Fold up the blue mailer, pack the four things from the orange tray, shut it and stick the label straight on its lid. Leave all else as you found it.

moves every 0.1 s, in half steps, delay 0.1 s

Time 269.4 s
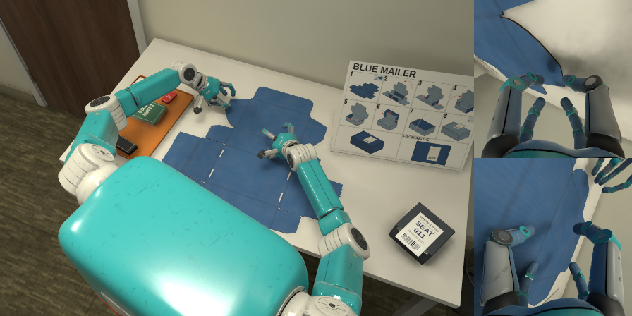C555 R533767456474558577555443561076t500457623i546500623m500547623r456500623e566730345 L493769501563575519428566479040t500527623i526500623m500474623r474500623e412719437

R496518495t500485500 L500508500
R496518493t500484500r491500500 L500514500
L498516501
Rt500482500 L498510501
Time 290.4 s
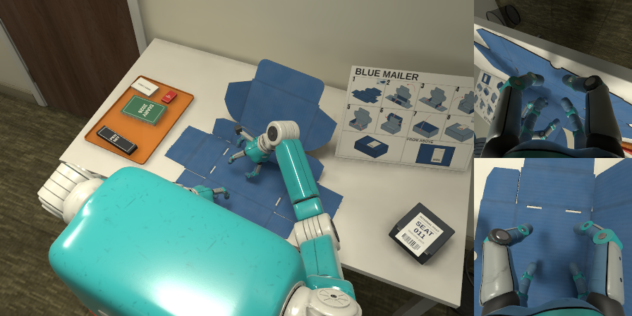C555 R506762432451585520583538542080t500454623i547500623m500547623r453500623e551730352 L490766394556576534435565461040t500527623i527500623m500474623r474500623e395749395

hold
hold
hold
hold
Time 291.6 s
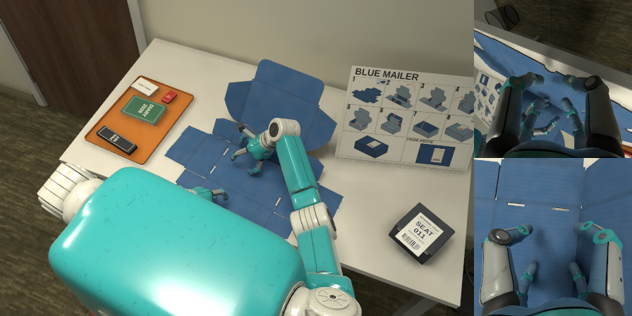C555 R508768439451585521583537542079t500454623i547500623m500546623r453500623e548724357 L489769395556576534435565461040t500527623i527500623m500474623r474500623e392748394

R501508497500500500500
hold
Rr500500501
Rm500501501
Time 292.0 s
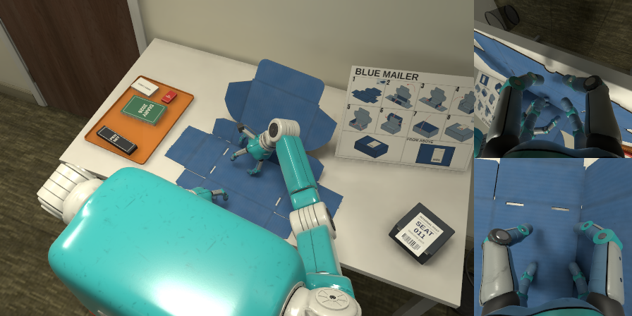C555 R508768439452585521583537542079t500454623i547500623m500546623r453500623e548725357 L489769394556576534435565461040t500527623i527500623m500474623r474500623e392748394

hold
L500496500
Rm500501501
hold
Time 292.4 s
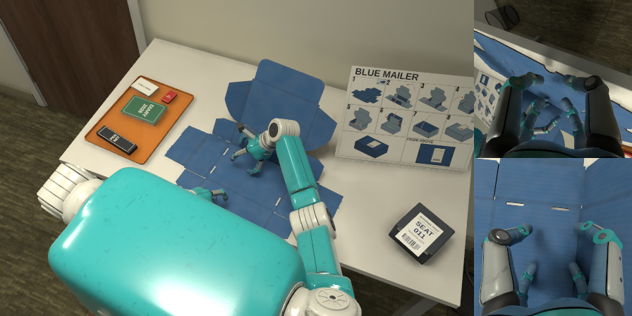C555 R508768439452585521583537542079t500454623i547500623m500546623r454500623e548724357 L489769394556576534435565461040t500527623i527500623m500474623r474500623e392748394

hold
R499516498 L503506501
R499520498m500502501 L503514501
R501522497r499500501 L500516500
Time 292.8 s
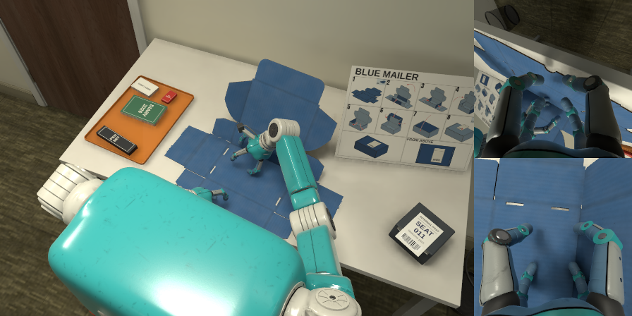C555 R508768439452585521583537542079t500454623i547500623m500546623r454500623e548724357 L489770394556576534435565461040t500527623i527500623m500474623r474500623e392749394

L499516503
L499510504
L499504503500500500500
Rr499500502
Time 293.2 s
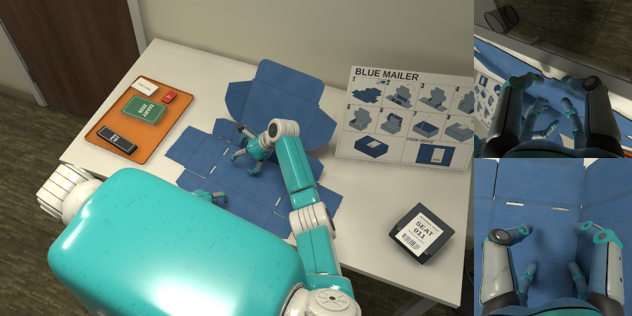C555 R508768439452585521583536542079t500454623i547500623m500546623r454500623e548724357 L489772394556575534435566461037t500524622i527500623m500474623r474500623e391749393

Lt500504501
Rm500503501 L501502504
L502500508t500505502
L506496511t500506502
L507498515t500506502
Rr498500501 L507500515
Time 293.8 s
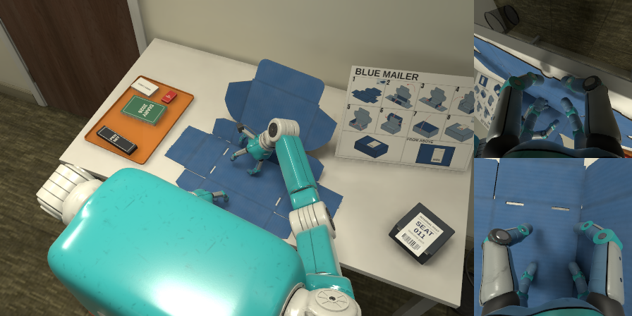C555 R508768439452585521583536542079t500454623i547500623m500546623r454500623e548724357 L490772395556575534435566461039t500526623i527500623m500474623r474500623e392748394

L507500517t500505501
L507500517
Rm500504501
hold
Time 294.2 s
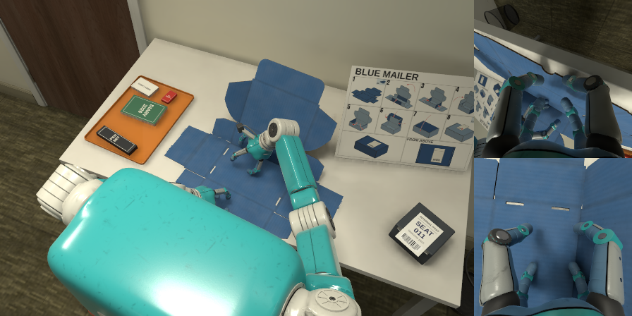C555 R508768439452585521583536542079t500454623i547500623m500546623r454500623e548724357 L491771397556576533435565461041t500528623i527500623m500474623r474500623e393748395

hold
Rr497500501 L505504515
L508502518t500502502
L506498519
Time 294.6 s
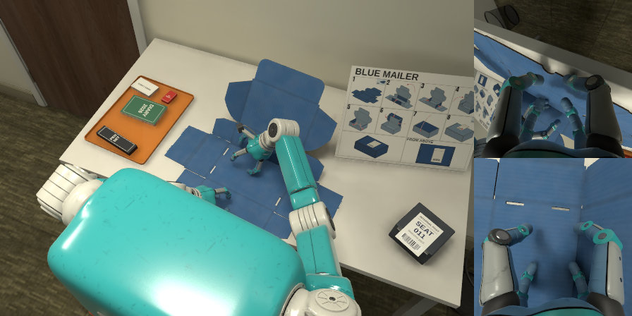C555 R508768439452585521583536542079t500454623i547500623m500546623r454500623e548724357 L491771397556576533435565460042t500529623i527500623m500474623r474500623e393748396

L506494517t500500502
L505494515
L504494513t500497500
Rr495500501 L504492511t500495499
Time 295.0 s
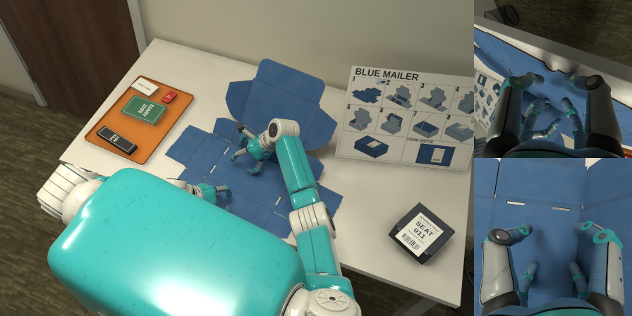C555 R508768439452585521583536543079t500454623i547500623m500547623r455500623e548724357 L491770398556576533435565460046t500533625i527500623m500474623r474500623e394748397

L504490511t500493499
Rm500504500 L504488511t500491498
L504488511t500490497
L504488513t500488497
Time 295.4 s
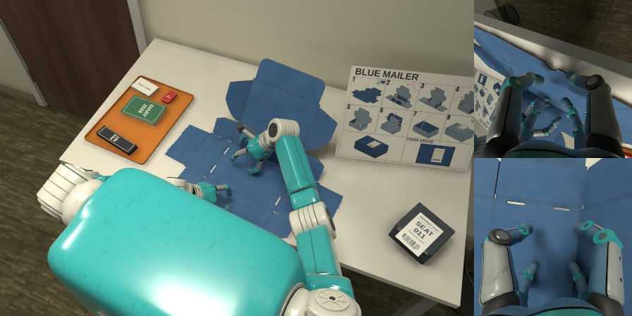C555 R508768439452585521583536543080t500454623i547500623m500547623r455500623e548724357 L491768399556576533435565460046t500533625i527500623m500474623r474500623e395747397

Rr494500501 L506486513t500488496
L506486513t500487496
Rr493500502 L506486513t500486496
Rm500504501 L509484514t500486496
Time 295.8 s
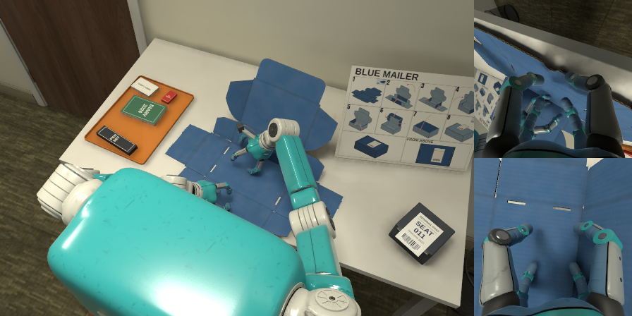C555 R508768439452585521583536543080t500454623i547500623m500547623r455500623e548724357 L491767399555577533435564460044t500531624i527500623m500474623r474500623e395747398

Rr492500501 L509482516t500485496
Rr491500501 L510480518t500485495
L511478520t500484495e508490518
Rr490500501 L513478521
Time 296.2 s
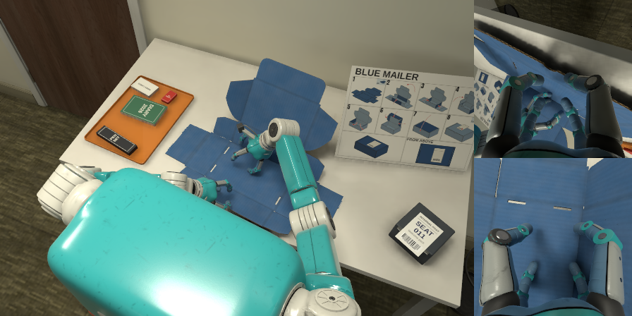C555 R508768439452585521583536543080t500454623i547500623m500547623r456500623e548724357 L492764400555577533435564460043t500529624i527500623m500474623r474500623e397746400

Rr489500501 L513480521t500485495
L514482523
Rr488500501 L514484525
L517484526t500493498
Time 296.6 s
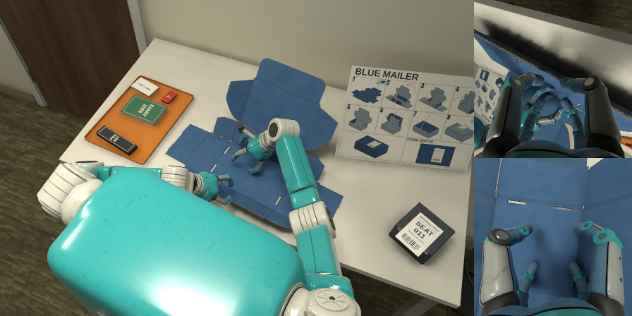C555 R508768439453585521583535543080t500454623i547500623m500547623r456500623e548724357 L493759403555576533435565460033t500519620i527500623m500474623r474500623e399744403

L519484527503500497500t500497500
Rm500504501r487500500 L519482532507500489500t500500501
L517482534513500481500t500503502
Rr486500500 L510490524510500484500t500505503
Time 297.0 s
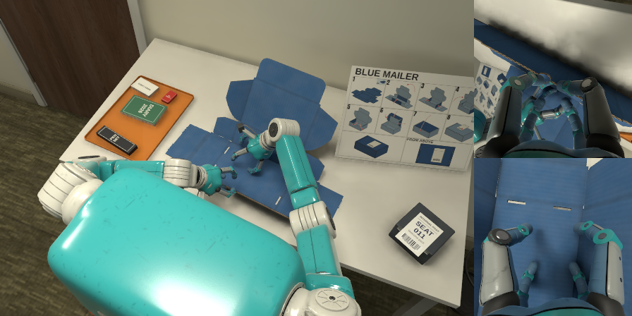C555 R508768439452585521583536543079t500454623i547500623m500547623r455500623e548724357 L497756408560571537439571464030t500517620i527500623m500474623r474500623e399743405

L504496513t500506503
Rr485500500 Lt500507503
L502500506t500507503
Rr484500500 Lt500505502
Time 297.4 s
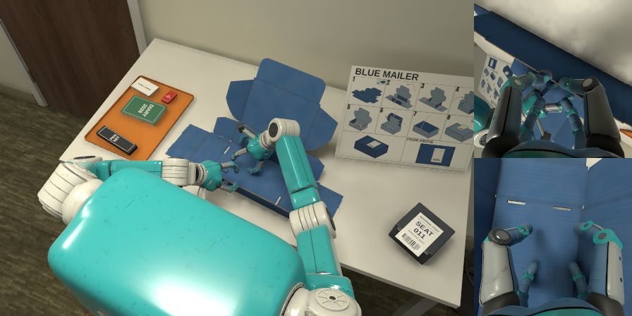C555 R508768439452585522583536542079t500454623i547500623m500547623r455500623e548724357 L497755410563568537441573465038t500525623i527500623m500474623r474500623e398743405

Lt500504501
Lt500502500
Rr483500499
Lt500499499
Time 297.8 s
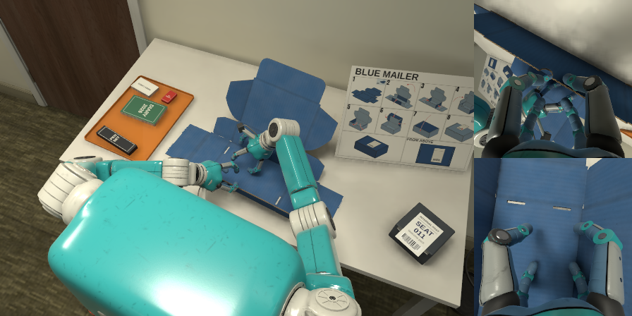C555 R508768439452585522583536542079t500454623i547500623m500547623r455500623e548724357 L497755410563568537441573465042t500529624i527500623m500474623r474500623e398743405

Rr482500499
L492510494t500498499
L473532475500502500500t500497499
Rr481500499 L460552467500504500500
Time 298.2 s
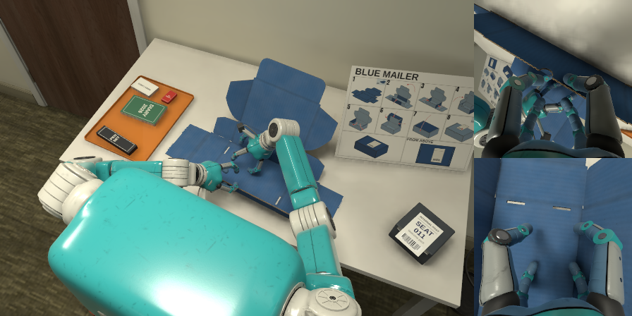C555 R508768439452585522583536542079t500454623i547500623m500546623r455500623e548724357 L495759407563569537441573465042t500528623i527500623m500474623r474500623e394744402

L456560474
L464550486t500498500
Rm500505501r480500499 L484524495t500499500
Lt500500501
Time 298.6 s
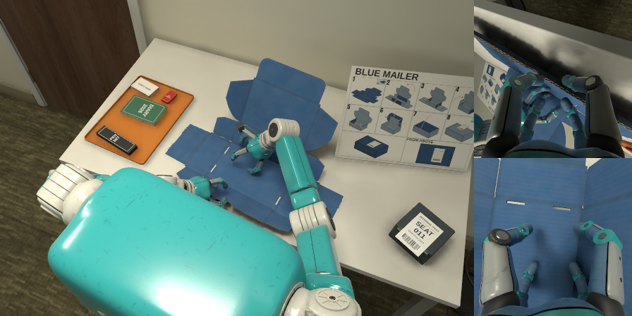C555 R508768439453585522583536542079t500454623i547500623m500546623r455500623e548724357 L488768403563568536441573466039t500526623i527500623m500474623r474500623e384745394

L500500500
Rr479500499 Lt500501500i501500500
R510510491
R529488484497502503500
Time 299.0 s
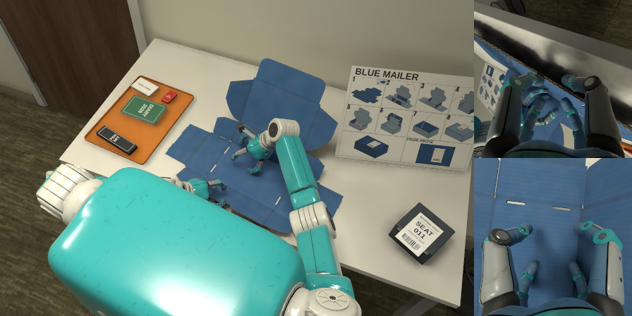C555 R508768439452585521583536542080t500454623i547500623m500547624r453500623e548724357 L488769403563568536441573466040t500527623i527500623m500474623r474500623e384745394

R558480473499504503500m500504500r480500498
R579484458m500499499r492500498
R569498459m500497499r511500500 L499496498
R538514475m500496499r517500501
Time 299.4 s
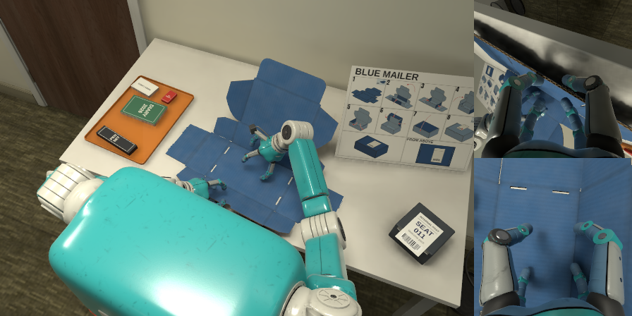C555 R521766433452585522584537540082t500454623i547500623m500550624r436500622e559732349 L488769403563569536441573466040t500527623i527500623m500474623r474500623e384745394

R511522490r515500501
R501526496
R501524497r505500501
R501522502
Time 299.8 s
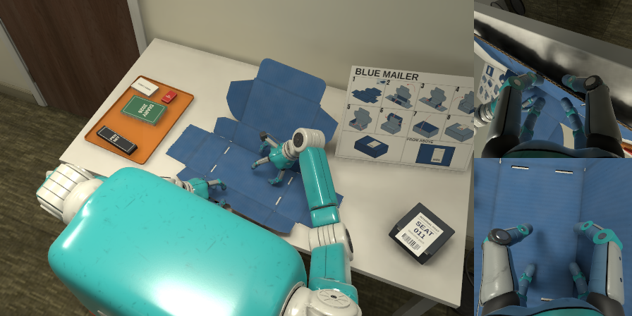C555 R524768431452585521583537541079t500454623i547500623m500546622r451500622e559733348 L488768403563568536441573466040t500527623i527500623m500474623r474500623e384745394

Rm500501501r504500502
L501500502500500500500
hold
R498522501m500503501r503500502 L506486511e507494517
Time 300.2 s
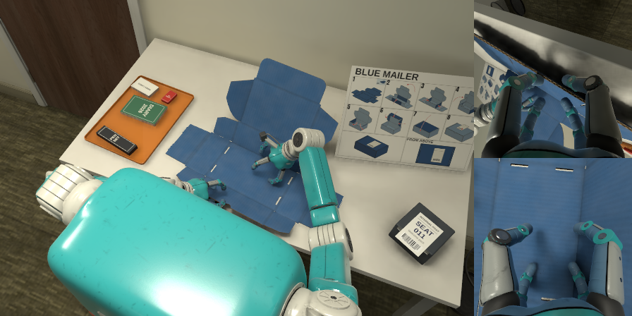C555 R524768431452585521584537540077t500454623i547500623m500545622r453500622e559732348 L488768403563568536441573466040t500527623i527500623m500474623r474500623e384745394

R498526501m500504501 L514462525e520486536
Rm500504502r503500503 L521448539e530480547
R498528501 L525448546
Rm500505502r502500503 L524458555t500498500
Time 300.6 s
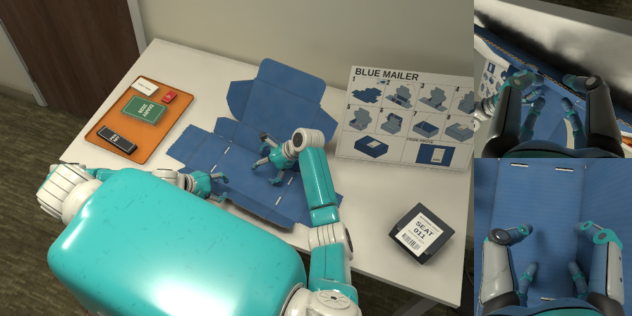C555 R524768431453585521584537540078t500454623i547500623m500545623r454500622e559732349 L491759409563568536441573466042t500529624i527500623m500474623r474500623e389741403

Rr502500503 L521470567
Rm500505501 L515486573t500495499
Rr500500502 L514504571
Rr498500501 L514518565t500493498
